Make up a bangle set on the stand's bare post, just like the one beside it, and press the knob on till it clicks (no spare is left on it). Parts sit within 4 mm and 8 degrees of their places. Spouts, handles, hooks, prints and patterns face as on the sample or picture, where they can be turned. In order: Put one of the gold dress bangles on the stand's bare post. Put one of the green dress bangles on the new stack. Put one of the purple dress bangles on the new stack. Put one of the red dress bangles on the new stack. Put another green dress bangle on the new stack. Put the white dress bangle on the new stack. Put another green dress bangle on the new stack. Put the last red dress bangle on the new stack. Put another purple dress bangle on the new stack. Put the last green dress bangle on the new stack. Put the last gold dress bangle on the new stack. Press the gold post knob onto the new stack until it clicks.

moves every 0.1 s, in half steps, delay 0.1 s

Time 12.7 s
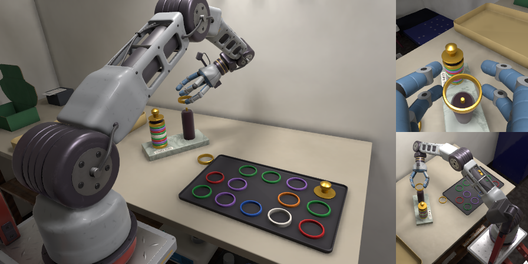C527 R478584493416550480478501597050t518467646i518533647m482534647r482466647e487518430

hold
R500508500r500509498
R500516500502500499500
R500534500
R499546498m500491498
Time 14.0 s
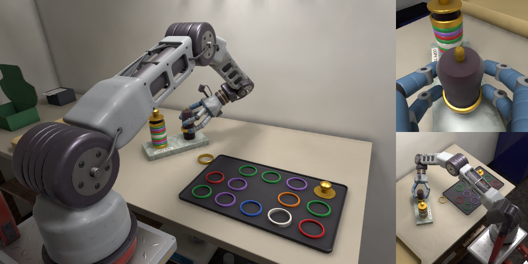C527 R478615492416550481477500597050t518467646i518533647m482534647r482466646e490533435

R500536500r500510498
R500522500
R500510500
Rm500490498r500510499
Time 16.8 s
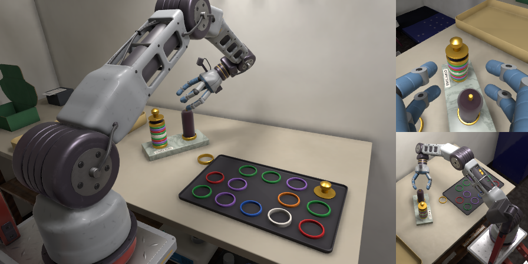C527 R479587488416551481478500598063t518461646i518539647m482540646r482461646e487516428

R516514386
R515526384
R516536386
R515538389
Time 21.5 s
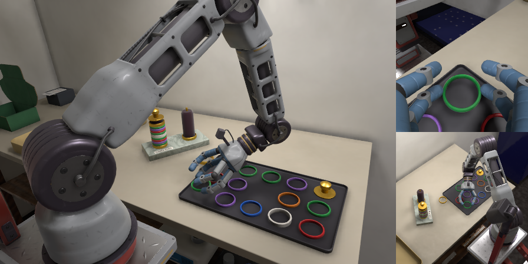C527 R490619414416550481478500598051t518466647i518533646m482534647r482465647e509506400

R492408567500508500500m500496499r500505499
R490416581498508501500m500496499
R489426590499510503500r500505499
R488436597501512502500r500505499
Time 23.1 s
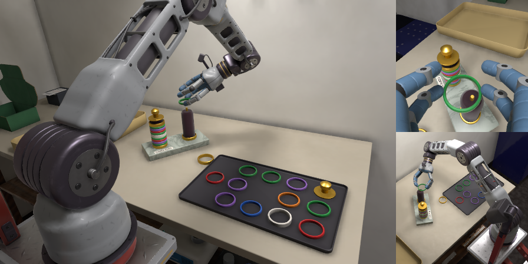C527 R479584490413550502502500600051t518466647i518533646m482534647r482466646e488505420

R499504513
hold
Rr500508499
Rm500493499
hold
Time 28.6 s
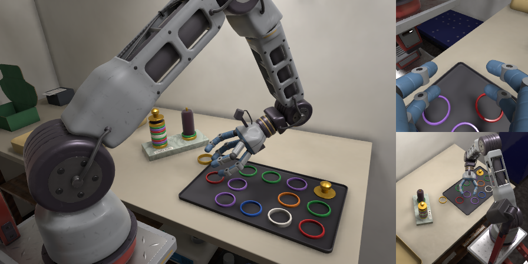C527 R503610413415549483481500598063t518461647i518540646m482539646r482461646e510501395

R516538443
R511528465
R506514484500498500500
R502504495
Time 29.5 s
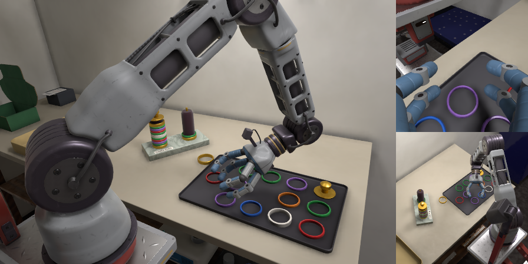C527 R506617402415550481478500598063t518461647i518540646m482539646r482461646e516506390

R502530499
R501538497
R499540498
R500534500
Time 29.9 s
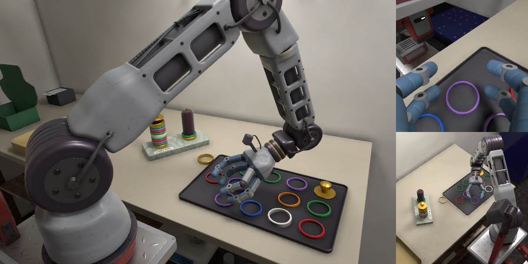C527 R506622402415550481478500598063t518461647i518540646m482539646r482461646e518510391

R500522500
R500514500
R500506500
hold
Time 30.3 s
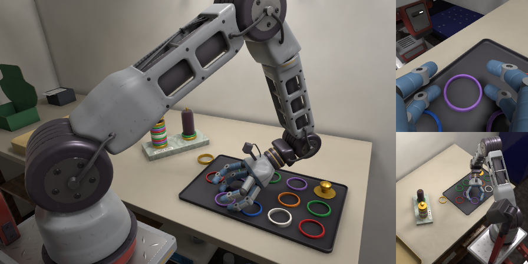C527 R506628402415549481478500598063t518461647i518540646m482539646r482461646e520514392

hold
Rt500504500i500497500m500497500r500503500
Rt500505500i500495500m500495500r500505500
Rt500505500
Ri500496500
Ri500499500m500498500r500502500
Rt500504500i500495500m500494500r500506500
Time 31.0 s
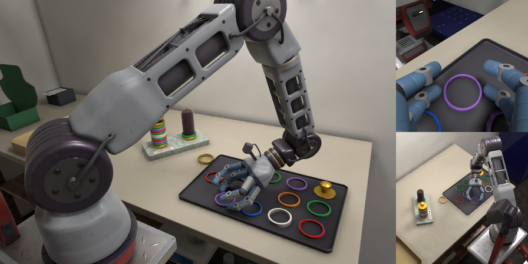C527 R506628402415549481478500598053t518466647i518535646m482538646r482463646e520514392

hold
Rt500504499i500495499m500493499r500506499
Rt500498500i500501500m500497500r500502500
Rm500497500r500502500
Rm500497501
Rm500496500
Rm500496500r500502500
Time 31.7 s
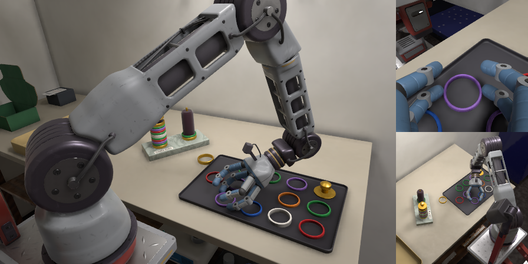C527 R506627402415550481478500598050t518467647i518533646m482535647r482465646e520514392

Rm500496500r500503500
R500502500m500495500
R500496500
R499478503m500494500
R497456508r500504500
R493428523499504498500
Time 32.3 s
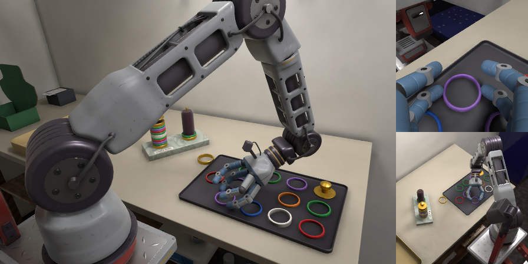C527 R506623402415550481478500598050t518467647i518533646m482534647r482465647e518510392

R489410540500508500500
R482406558500512500500r500505500
R478414575500514500500
R474426586500516500500r500506499
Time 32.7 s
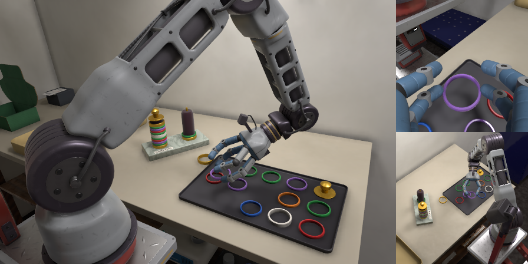C527 R503608411415550486484500599050t518467647i518533646m482534647r482465647e512501391

R473434593501518502500m500495499
R471444598501520502500
R470450601501522502500r500506499
R470458605500522500500
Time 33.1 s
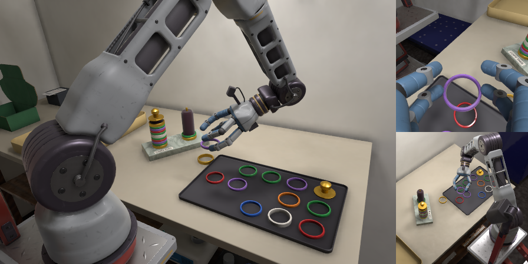C527 R497595430414550496496500600050t518467647i518533646m482534647r482466647e502494394

R470464607500522500500
R468470608500520500500
R468474608501520502500r500506499
R467478610501520502500
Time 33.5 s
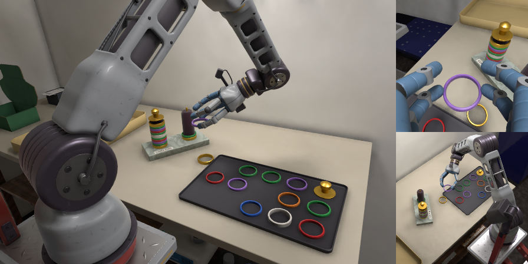C527 R491588452414551508509500600050t518467647i518533646m482534647r482466647e496491399

R468482612500520500500m500494498r500507498
R466488613500520500500
R466494611500518500500
R470498605500516500500m500493499
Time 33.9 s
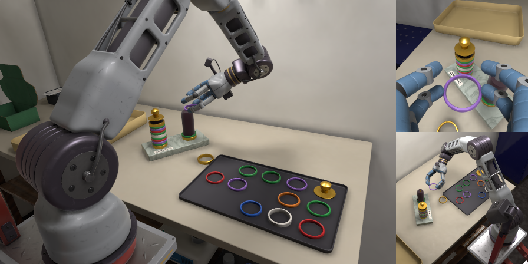C527 R483584477416550520523501597050t518467647i518533646m482534646r482466646e489493408

R472502595502512499500
R480504570502508499500
R487506545
R496502521m500492499r500507499
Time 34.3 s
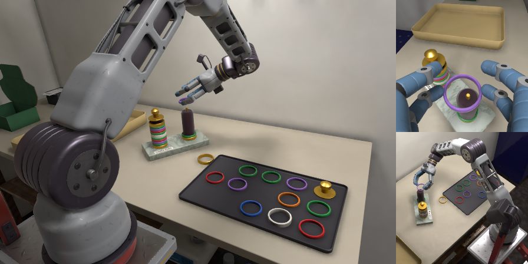C527 R479584491417550524528500596050t518467647i518533646m482534646r482466646e487497414

R500500509501502502500
R500500500
Rm500492500r500507500
hold
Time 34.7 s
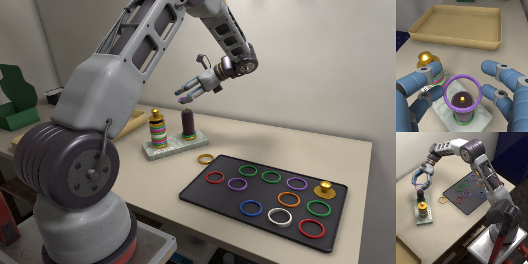C527 R478584493417550525529500596050t518467647i518533646m482534647r482466647e486498415

hold
Rm500492499
R500504500
R502512499
R502526499
R502542499
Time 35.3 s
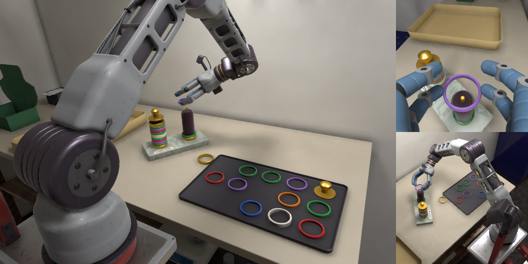C527 R479587493417550525529500596050t518467647i518533646m482534647r482466647e487499416

R500560500r500508498
R500576500
R500584500m500491498
R500586500
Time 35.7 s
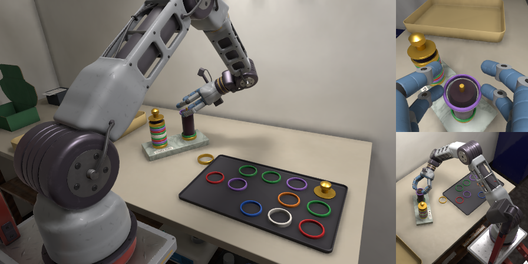C527 R479599493417550525529500596050t518467647i518533646m482534647r482466647e489504419

R500580500r500509499
R499568498
R500552500
R500536500m500492498
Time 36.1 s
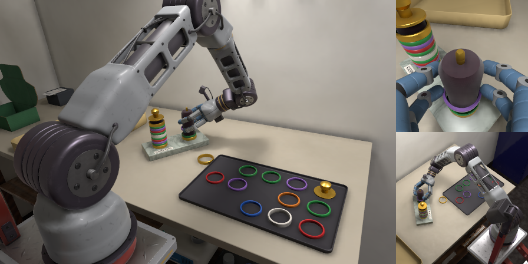C527 R479614493417550525529500596050t518467647i518533646m482533647r482466647e493514424

R500520500
Rr500510498
hold
hold
hold
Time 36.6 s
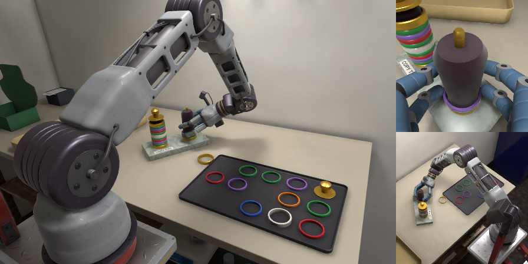C527 R479617493417550525529500596050t518467647i518533646m482534646r482466647e494517425

Rt500497500i500504500m500495499r500506499
Rt500494500i500506500m500498499r500503499
Rr500502499
Rm500499500r500501499
Rm500499500
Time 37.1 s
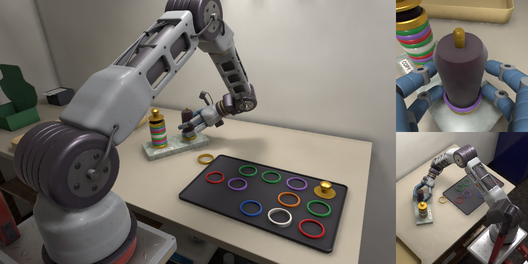C527 R479617493417550525529500596061t518461647i518538646m482535646r482465646e494517425

Rm500500501r500501500
Rr500499500
Rm500501500
R500502500r500498500
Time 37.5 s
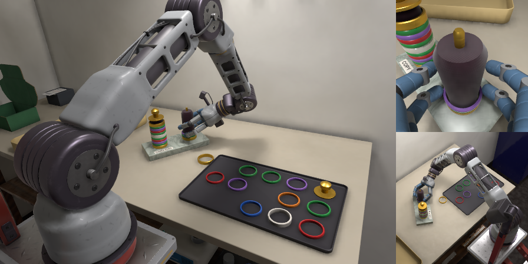C527 R479617493417550525529500596061t518461647i518538646m482536647r482465646e494517425

Rm500502500r500497501
Rm500502500
R500498500t500501500i500499500m500499500r500501500
R500486500i500498500r500502500
R500468500t500504500i500494500m500494500r500506500
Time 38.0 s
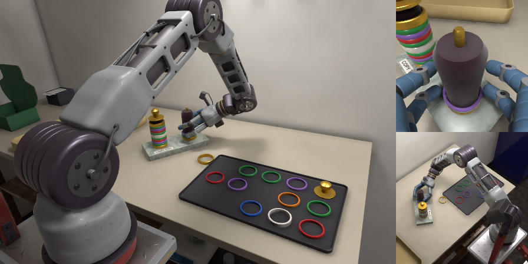C527 R479617493417550525529500596061t518461647i518538646m482537646r482463647e494516425

R500436500t500503500i500498500m500499500r500501500
R501410502t500503500i500497500m500496500r500504500
R500392500t500501500i500501500m500501500r500499500
R503392497
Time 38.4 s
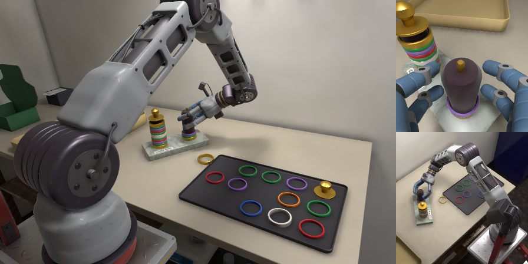C527 R479606493417550526529500596054t518465647i518535646m482534647r482466647e491510422

R518412470499500498500i500501500
R537442440499500494500
R552474414497502488500
R555496406495502485500
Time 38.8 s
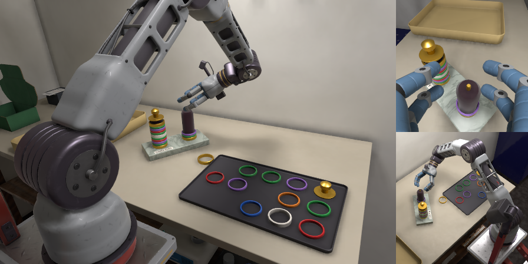C527 R484588485419552526530500595055t518465647i518535646m482535646r482465647e489495410

R556510403492502482500
R557514405491502480500
R556516403492500477500
R559520405492502477500
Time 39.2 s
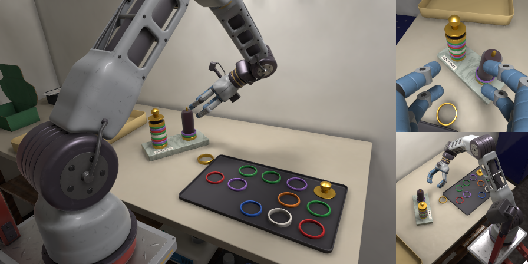C527 R494590469426562525532500595055t518465647i518535646m482535646r482465647e491489402

R557522405491502475500
R557522405491502474500
R555522406488502473500
R558522407488504473500
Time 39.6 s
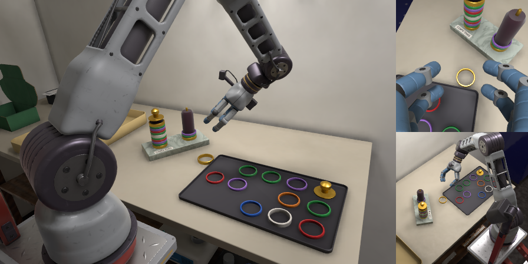C527 R506594449437574523533499594055t518465647i518535646m482535646r482465647e492483391

R558524407488504473500
R555526406490502472500
R556526408488502473500
R556526408488502473500
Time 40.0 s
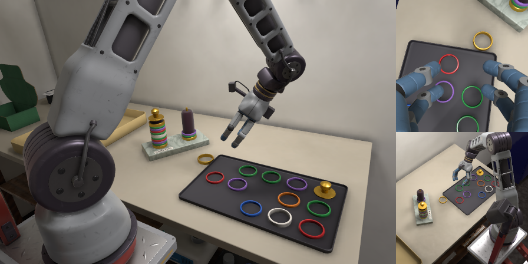C527 R518599431453586519536500593055t518465647i518535646m482535646r482465647e491479382

R556526408488504473500
R555528406489504474500
R556528408489504474500
R558530409489502474500
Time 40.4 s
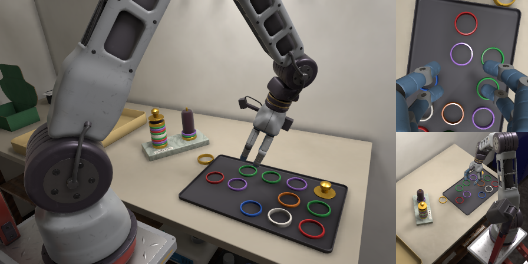C527 R531606410471595512538500592055t518465647i518535646m482535646r482465647e492476373

R557530410490502476500
R557532410488502477500
R554532409489504479500
R555534411489504481500
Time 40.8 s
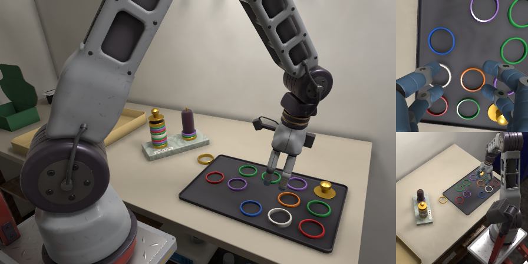C527 R543612391487599506540500592055t518465647i518535646m482535646r482465647e496477367

R553534416492502482500
R546534425494500485500
R532526444495500489500
R522520464
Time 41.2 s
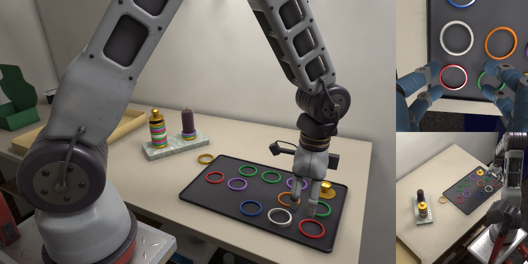C527 R553619375498600501541499591055t518465647i518535646m482535646r482465647e501480361

R511510484
hold
hold
hold
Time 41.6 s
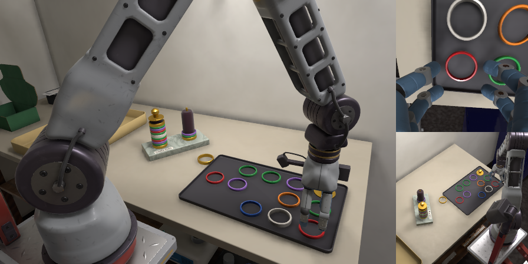C527 R555620372500600501541500591055t518465647i518535646m482535646r482465647e503481360

R500508500
R499516498499502498500
R499530498
R498538501
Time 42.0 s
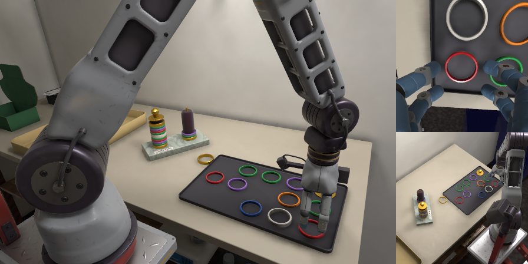C527 R555623371501600500542500591055t518465647i518535646m482535646r482465647e504482361

R500540500
R500532500
R500522500
R500514500
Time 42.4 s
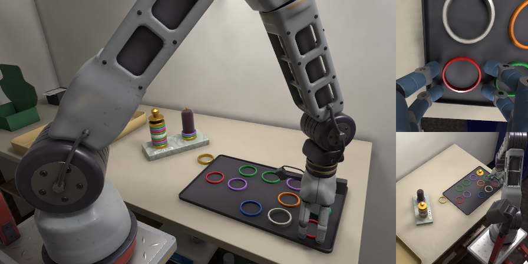C527 R556630372500600500542500591055t518465647i518535646m482535646r482465647e509486362

hold
R500504500
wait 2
Rt500504500i500497500m500497500r500503500
Rt500505500i500495500m500495500r500505500
Rt500505500
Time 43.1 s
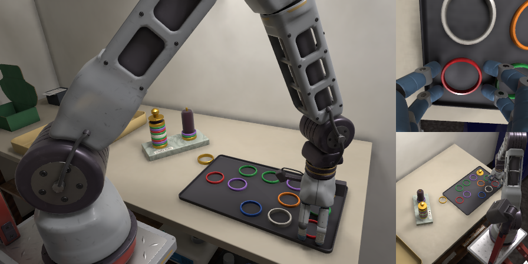C527 R556630372501600500542500591052t518467647i518535646m482534646r482465646e509486362

Rt500505500i500495500m500495500r500505500
Ri500495500m500495500r500505500
Rt500501500i500499500m500499500r500501500
Rt500504499i500496499m500496499r500503499
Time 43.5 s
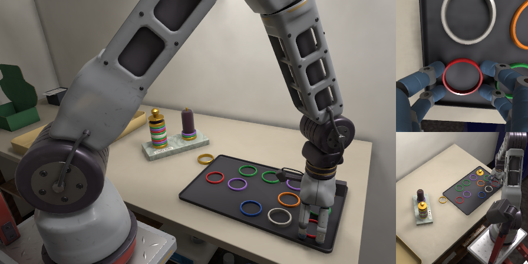C527 R556630372501600500542500591044t518470647i518531646m482530646r482470646e509486362

hold
Rt500505499i500495500m500495500r500503500
Ri500496500
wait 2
R500502500
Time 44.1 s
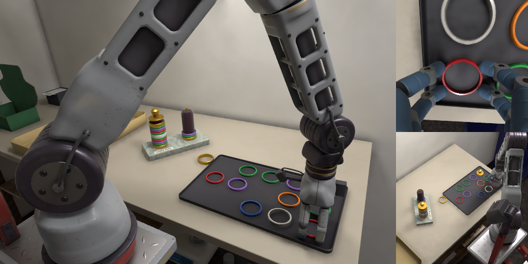C527 R556630372501600500542499591043t519471647i518530646m482529646r482471646e509486362

R498496501
R497480503
R494458507
R484434524
R474418544
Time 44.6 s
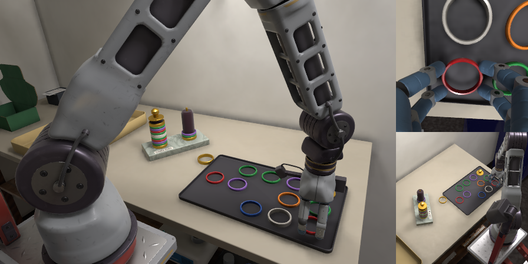C527 R555627372501600500542500591043t519471647i518530647m482529647r482471646e506484362

R463418564
R454426575
R447438584
R446446587
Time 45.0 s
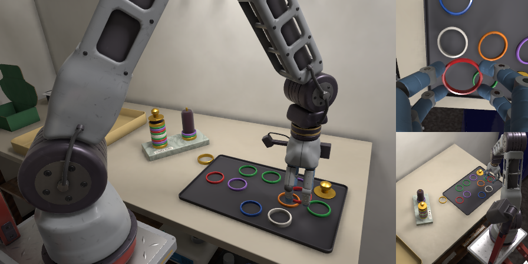C527 R548611383501600500542500591043t519471647i518530647m482529647r482471646e492474365

R446454591
R444458592
R442464593
R442468593
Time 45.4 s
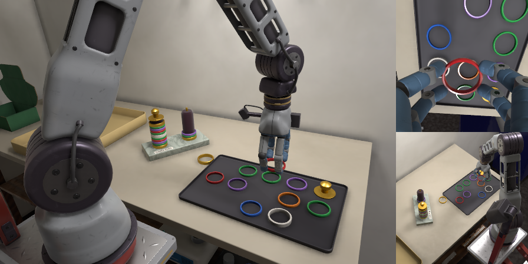C527 R537601401501600500542500591043t519471647i518530647m482529647r482471646e480469371

R441470595
R442472597
R442476597
R442478597
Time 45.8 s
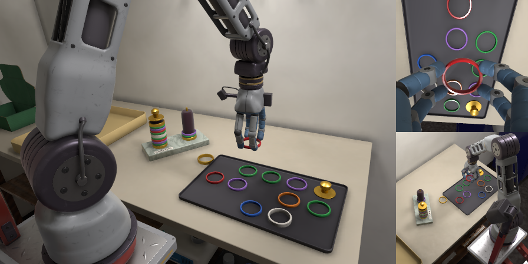C527 R525595420501600500542500591043t519471647i518530647m482529647r482471646e472468376

R440480598
R440482598
R440486596
R440486598
